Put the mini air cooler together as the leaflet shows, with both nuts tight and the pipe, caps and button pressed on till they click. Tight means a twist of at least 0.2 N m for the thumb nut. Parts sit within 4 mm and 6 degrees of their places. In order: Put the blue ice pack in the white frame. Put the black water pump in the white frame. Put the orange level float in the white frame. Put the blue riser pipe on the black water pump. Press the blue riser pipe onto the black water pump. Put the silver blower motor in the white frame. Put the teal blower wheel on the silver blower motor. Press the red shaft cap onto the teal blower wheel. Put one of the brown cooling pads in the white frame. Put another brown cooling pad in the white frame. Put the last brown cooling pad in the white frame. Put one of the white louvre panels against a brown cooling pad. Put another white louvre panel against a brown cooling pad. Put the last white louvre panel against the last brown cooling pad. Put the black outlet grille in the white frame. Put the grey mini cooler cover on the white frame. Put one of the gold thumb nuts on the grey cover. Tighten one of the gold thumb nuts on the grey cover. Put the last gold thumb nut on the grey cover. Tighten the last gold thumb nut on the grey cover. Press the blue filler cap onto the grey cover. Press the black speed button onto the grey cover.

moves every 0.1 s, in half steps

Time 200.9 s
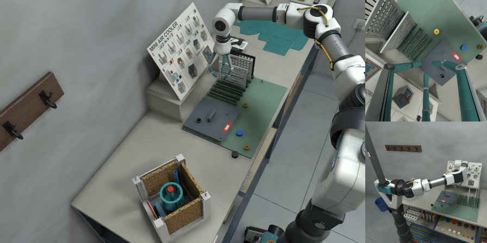C551 R535751525500600500466500406034t500477700i520512700m479511699e616664490

R575500623502526499500
R567500609502522499500
R553504587503518501500
R541512566503514501500
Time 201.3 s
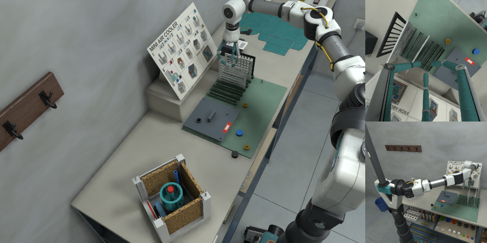C551 R546752544500600499454500411034t500477700i520512700m479511699e617667490

R527524540503510501500
R516534521
R506528506
R502516499
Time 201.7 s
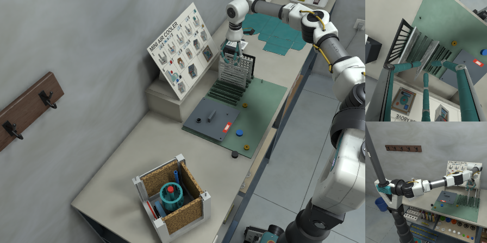C551 R550757552500600500449500414034t500477700i520512700m479511699e615670490

R501502497500500500500
hold
hold
hold
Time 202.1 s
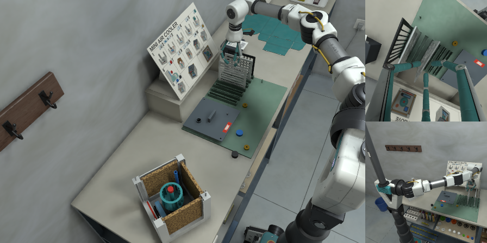C551 R550758552500600500449500414034t500477700i520512700m479511699e615671490

hold
hold
R502496495
R502494495
hold
hold
R502496495
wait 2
R502506495t500505500i496497500m504498500
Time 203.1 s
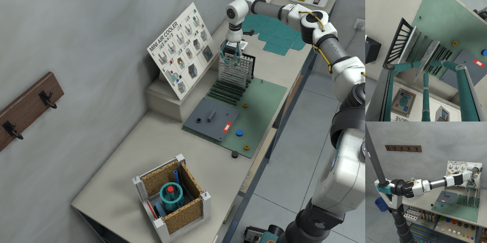C551 R550758552500600500449500414034t500477700i520512700m479511699e615671490

R504516495
R504526495t500505500i496497500m504498500
R503528496t500501500i499499500m501500500
R502524495t500505498i494496498m506497498
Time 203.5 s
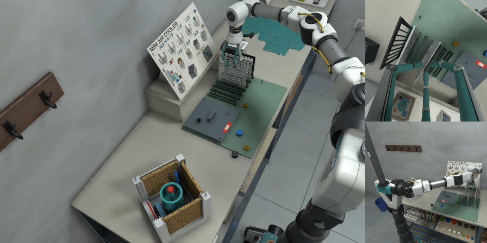C551 R551762552500600500449500414023t500483700i515509699m484509699e615673490

R500516496t500501500i498499500m501499500
R502508495t500503499i497498499m503498499
Rt500507498i492496497m508495497
Rt500499501i501501501m500500501
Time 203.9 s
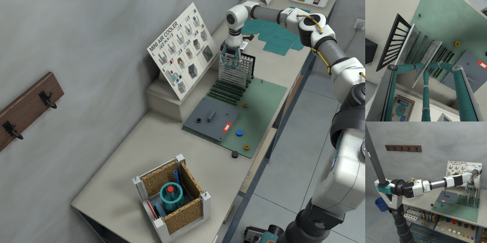C551 R550765552500600500449500414015t500486698i512506698m487507698e614674490

Rm497502502
Ri506503502
Rt500504501i496497501m504498501
Ri495497500m504498500
